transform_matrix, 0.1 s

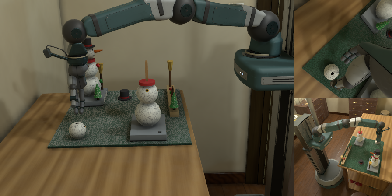R 717 270 99, -2 60 -80, 2 -80 -60, 60, tips 15 9 124, 21 85 125, 4 84 125. Base. Camera 466 1360 517, 2 -94 -34, -100 -1 -3
matrix: 0.999 0.025 -0.024 0.717 0.034 -0.799 0.600 0.270 -0.004 -0.601 -0.800 0.099; gripper: 0.060; thumb: 0.015 0.009 0.124; index: 0.021 0.085 0.125; middle: 0.004 0.084 0.125
base: 0.000 0.000 0.000

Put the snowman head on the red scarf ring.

matrix: 0.999 0.029 -0.020 0.717 0.035 -0.797 0.602 0.270 0.001 -0.603 -0.798 0.101; gripper: 0.061
